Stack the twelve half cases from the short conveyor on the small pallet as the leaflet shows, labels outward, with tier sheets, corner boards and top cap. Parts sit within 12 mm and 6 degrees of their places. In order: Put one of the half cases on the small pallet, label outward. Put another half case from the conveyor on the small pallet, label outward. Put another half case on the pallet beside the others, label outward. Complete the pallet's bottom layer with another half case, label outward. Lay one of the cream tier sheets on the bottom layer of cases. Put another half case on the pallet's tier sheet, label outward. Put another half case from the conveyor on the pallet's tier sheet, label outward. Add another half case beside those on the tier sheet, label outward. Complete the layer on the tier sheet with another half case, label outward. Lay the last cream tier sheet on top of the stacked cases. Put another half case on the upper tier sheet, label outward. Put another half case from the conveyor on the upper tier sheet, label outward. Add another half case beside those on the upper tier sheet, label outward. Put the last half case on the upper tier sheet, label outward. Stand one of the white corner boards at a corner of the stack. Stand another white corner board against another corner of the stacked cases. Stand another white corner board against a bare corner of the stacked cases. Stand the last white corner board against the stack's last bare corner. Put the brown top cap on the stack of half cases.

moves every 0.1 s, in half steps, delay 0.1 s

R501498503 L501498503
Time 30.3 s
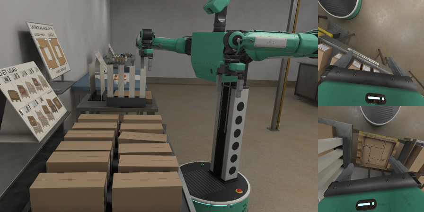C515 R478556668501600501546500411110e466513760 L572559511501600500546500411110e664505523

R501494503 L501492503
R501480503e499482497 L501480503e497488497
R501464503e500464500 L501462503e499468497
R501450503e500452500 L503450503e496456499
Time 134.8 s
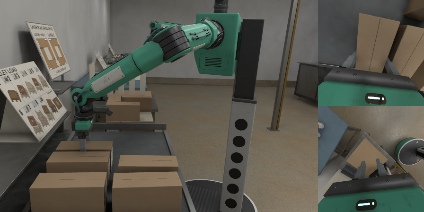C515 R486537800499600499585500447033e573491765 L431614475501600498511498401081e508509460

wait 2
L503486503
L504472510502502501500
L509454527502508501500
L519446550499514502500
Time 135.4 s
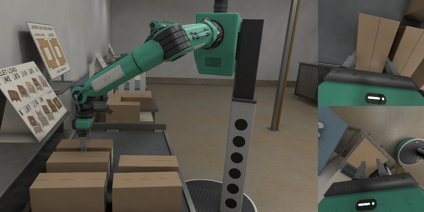C515 R486537799499600499585500447033e573491765 L432611477501600499509499400081e509508459

L529442580499522502500
L537446603500528500500
L539456619501532498500
L542464626501536498500
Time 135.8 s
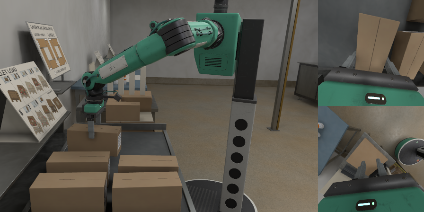C515 R486537800499600499585500447033e573491765 L439600498500600498489498401081e511504458

L544466629502536501500e479514509
L545466630502536501500e470518516
L545464630502536501500e461526523
L545466630502536501500e454534529
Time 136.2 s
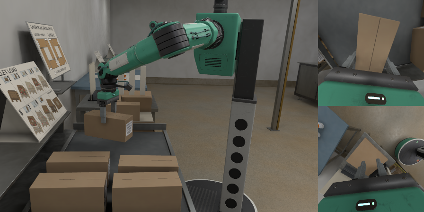C515 R486537800499600499585500447033e573491765 L446595522500600498466499406081e508506460

L544466629502536501500e447542537
L544468627501536498500e436544548
L544468629501536498500
L545466630502536501500
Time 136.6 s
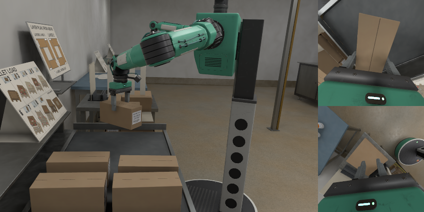C515 R486537800499600499585500447033e573491765 L455589550500600498442499418081e497514467

L544468627502536501500
L544466627502536501500
L546466628502536501500e419540606
L545466630502536501500e421534617
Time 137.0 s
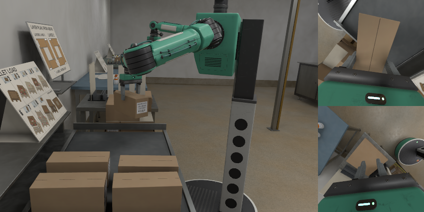C515 R486537800499600499585500447033e573491765 L464583577500600499423499436081e482524483

L544468627500536500500e426528628
L544468627500536500500e434524633
L546466628502536501500e442516641
L543466625503536499500e455510641
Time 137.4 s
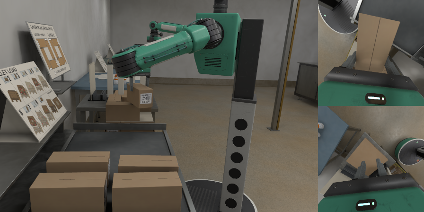C515 R486537800499600499585500447033e573491765 L473577605500600499409499459081e466531510

L542472618503534499500e466504635
L540480611502530501500e477500629
L534500589502524501500e490506601
L524522565502520501500e500514571
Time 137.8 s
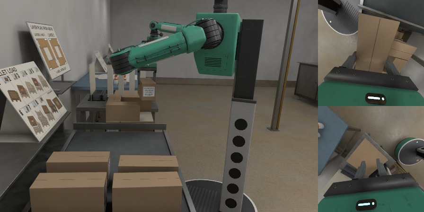C515 R486537800499600499585500447033e573491765 L481573630500600499402499482081e459532538

L513552533e508526533
L506568513502504501500e513534510
L503570499e515534495
L501562496e513528494
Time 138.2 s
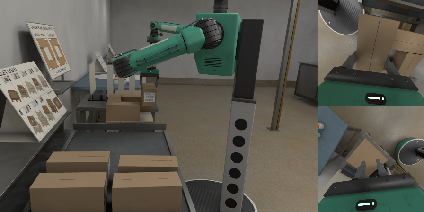C515 R486537800499600499585500447033e573491765 L484588637499600500401499489081e461539548

L502546494e510520497
L501526496e506512500
L501508496e502504501
Le501500503
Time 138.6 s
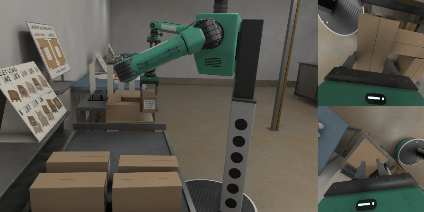C515 R486537800499600499585500447033e573491765 L484595637499600500401499489081e462542547

hold
L501494498500500500500
L501496498
L499504497
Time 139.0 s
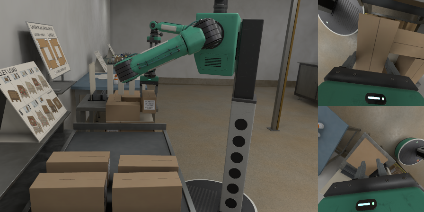C515 R486537800499600499585500447033e573491765 L484595637499600500401499489081e462542547

L496514499498500499500
L493530502
L491540505
L491542505
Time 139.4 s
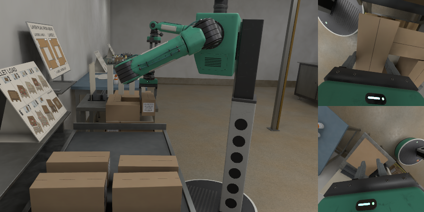C515 R486537800499600499585500447033e573491765 L482603638500600499401500489081e464545547

L492534503
L495522502500500500500
L498510499
L501500498
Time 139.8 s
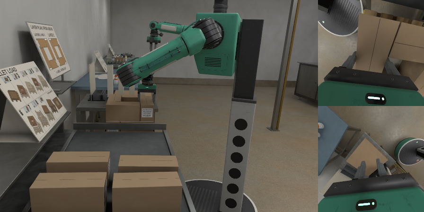C515 R486537800499600499585500447033e573491765 L481609639500600499401500489081e465547548

hold
hold
hold
L501502496499500497519
L501500496
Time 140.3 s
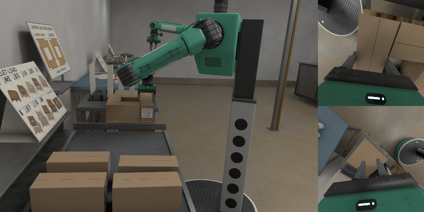C515 R486537800499600499585500447033e573491765 L481609639499600499401499489081e465547548

L503498499500500500500
L503494499
L501482496
L500466496
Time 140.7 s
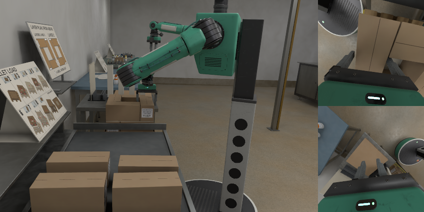C515 R486537800499600499585500447033e573491765 L481609639500600499401500489100e465547548

L500434494500498500500
L498410488503496499500e480460492
L493400469508486501500e480456464
L486402449513476501500
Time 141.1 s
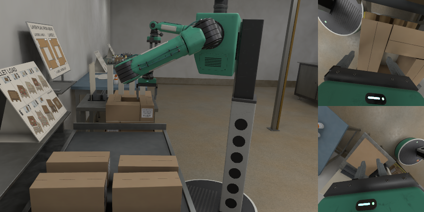C515 R486537800499600499585500447033e573491765 L480594638500600500401500487100e461540544

L479412427518466498500
L474420412523460496500
L471422405526456495500
L470422402524456494500
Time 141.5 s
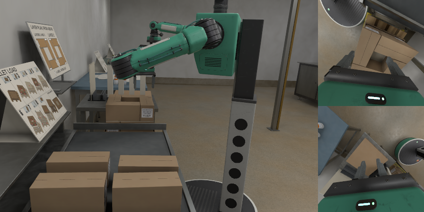C515 R486537800499600499585500447033e573491765 L476577625499599512406503466100e462536527

L471424405524456492500
L472424407525456491500
L473428410524460488500
L476434420522464487500e565446390
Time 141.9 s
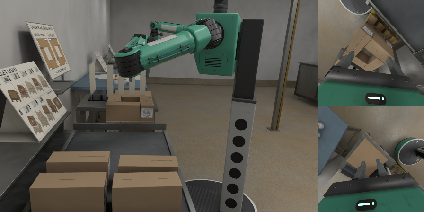C515 R486537800499600499585500447033e573491765 L470561605497596529422516439100e471528498

L481450439516472491500
L488466461511482494500
L495484481
hold
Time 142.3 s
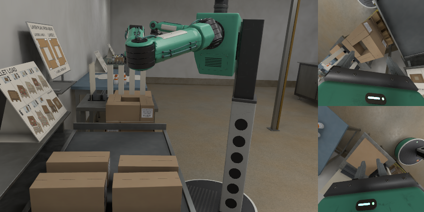C515 R486537800499600499585500447033e573491765 L466550592496591541438530428100e483519480

L501500498500500500500
L503500499
hold
B501495506
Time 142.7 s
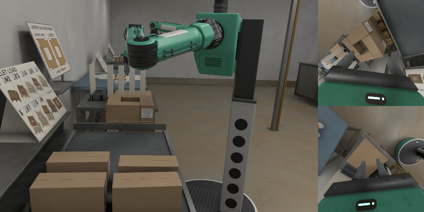C515 R486537800499600499585500447033e573491765 L465550591496591541439530427100e484518479

B502485516
B504474528
B507464539
B509454549
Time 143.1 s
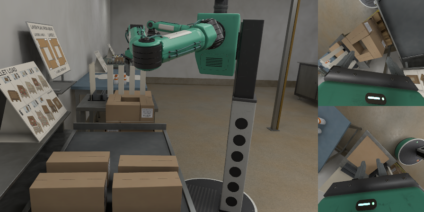C515 R478536800499600499587500451033e567491769 L467550590494591541442531425100e490518480

B510447557
B512440565
B513437569
B514433573
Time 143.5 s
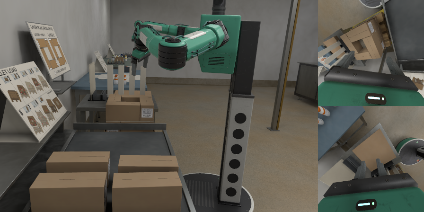C515 R450537802499600499594500465033e542491785 L473550594488591540455530416100e514518487

B514433574
B514434572
B513436569
B512441564
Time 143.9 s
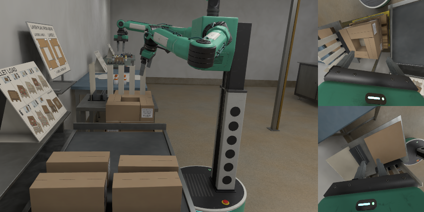C515 R414537797500600499599500486033e507491799 L480549598480591536474530408100e543518503

B510450556
B509456548
B507465538
B504476526
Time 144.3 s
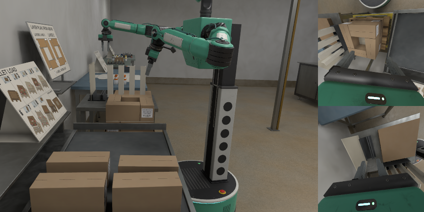C515 R383537786500600499600500505033e473491806 L485550602473591532491530405100e566518522

B502488514
hold
hold
hold
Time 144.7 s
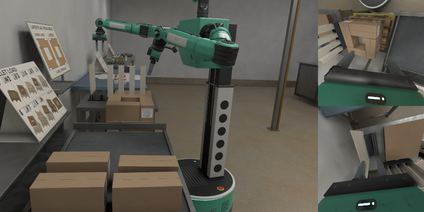C515 R378537783500600499600500508033e468491806 L486549603472591531494530405100e569518524

hold
hold
hold
hold
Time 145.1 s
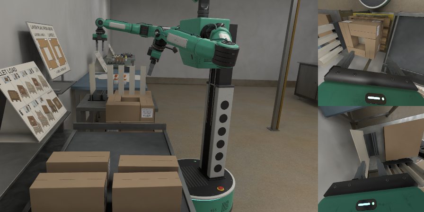C515 R378537782500600499600500508033e468491806 L486550603472591531494530405100e568518524

hold
R495508491
R481522484501500498500
R463542473501498496500
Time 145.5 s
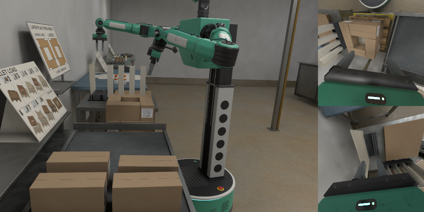C515 R377537782500600499600500508033e468491806 L486549603472591531494530405100e568518524

R451556461
R450566459503498499500
R456568465503498499500
R472564478
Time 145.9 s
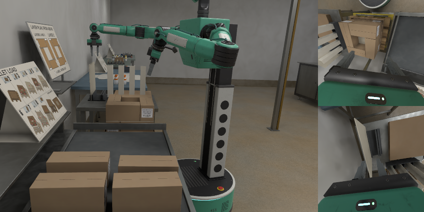C515 R366551774503600500599497510033e457496789 L486550603472591531494530405100e568518524

R487558489500498500500
R499542497
R503528499
hold
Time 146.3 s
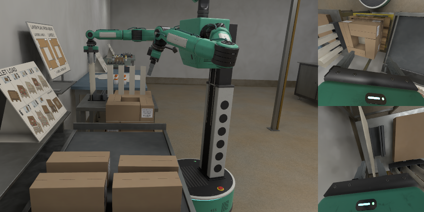C515 R363562772503600500599497511033e454501786 L486550603472591531494530405100e568518524

R503502499
hold
R504498500500500500467
hold
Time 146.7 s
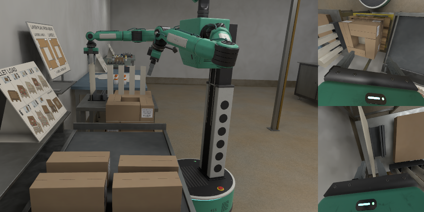C515 R363564772503600500599497511033e454502785 L486550603472591531494530405100e569518524

hold
hold
hold
hold
R503486499
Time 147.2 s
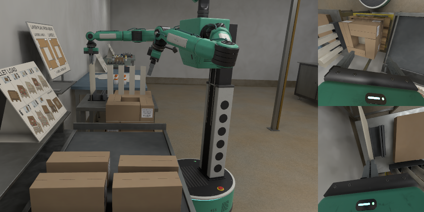C515 R363564772503600500599497511002e454502786 L486550603472591531494530405100e568518524

R503470499e497480492
R504452489
R507442477
R509438456
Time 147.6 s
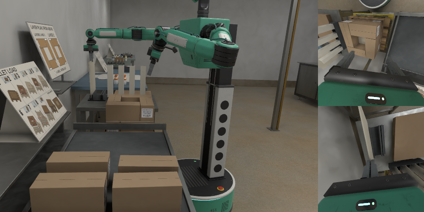C515 R364555770503600500599497511002e455497786 L486550603472591531494530405100e568518524

R510438437
R514446415
R517456403
R524464400e488482471
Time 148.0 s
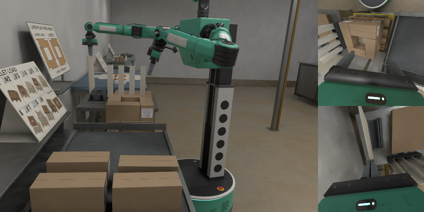C515 R365545756503600500599497511002e454493784 L486550603472591531494530405100e568518524

R532466398499500502500
R539466401
R545468404500500500500
R546470404
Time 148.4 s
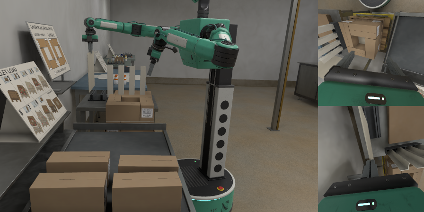C515 R372539735502600501599498510002e453490781 L486550603472591531494530405100e568519524

R545468402e489484468
R547468403e490480466
R549470403e488484461
R550472401e486486454
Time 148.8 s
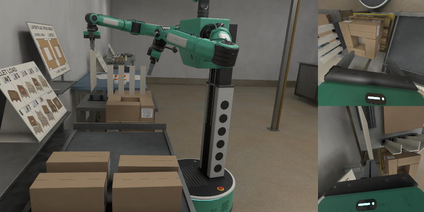C515 R381533714502600501599498510002e451487776 L486550603472591531494530405100e568518524

R545470404499500502500
R542474400
R538480399
R533486395
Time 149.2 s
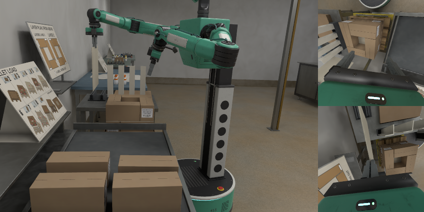C515 R390527693501600501599499510002e448484766 L486550603472591531494530405100e568518524

R527492394e486492415
R523496393e489490408
R520496394e494494405
R520498394e498496400
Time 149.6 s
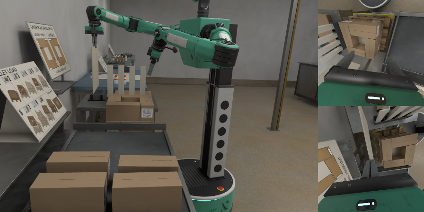C515 R395526670502600501599498510002e445482750 L486550603472591531494530405100e568518524

R520498396
R518496406499500502500
R516498422
R511498446
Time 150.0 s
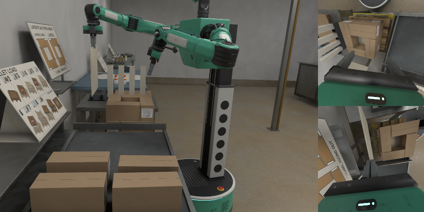C515 R399526646501600501599499510002e446481726 L486550602472591531494530405100e568519524

R508498469
R504498489
hold
hold
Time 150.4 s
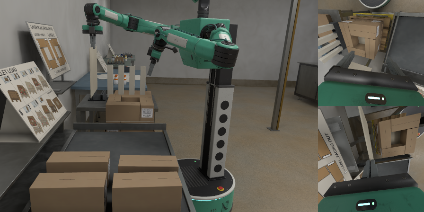C515 R399526641501600501599499510002e447482721 L486550603472591531494530405100e568519524

hold
hold
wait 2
R502498507
hold
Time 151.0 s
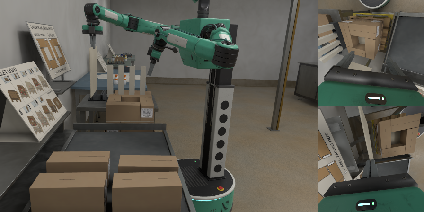C515 R399526641501600501599499510002e447482721 L486550602472591531494530405100e568519524

hold
hold
hold
B499504496
B498512488
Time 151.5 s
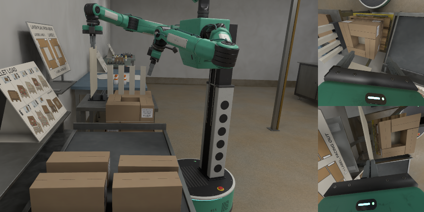C515 R399526642501600501599499510002e447482722 L486550602472591531494530405100e568519524

B497522477
B496532468
R503498497 B495542459
B494550451
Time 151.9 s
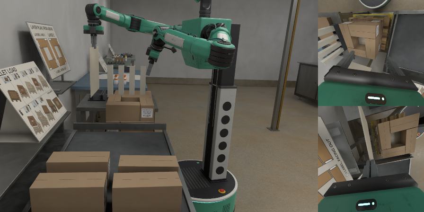C515 R401526647501600500600499503002e456482722 L485550601475591533487530406100e559519513

B494556443
B494561438
B494567433
B494569430
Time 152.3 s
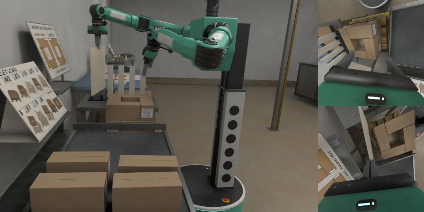C515 R405526653501600501599499488002e469482720 L481550595480591536474530408100e544519501

B494570429
B493569431
B493567434
B494563436
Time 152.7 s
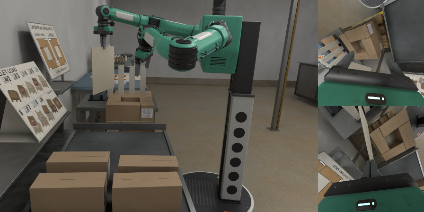C515 R412526661501600500595499468002e488482714 L475550589487591540456531416100e517519484

B495556442
B494551449
B495543457
B496534466
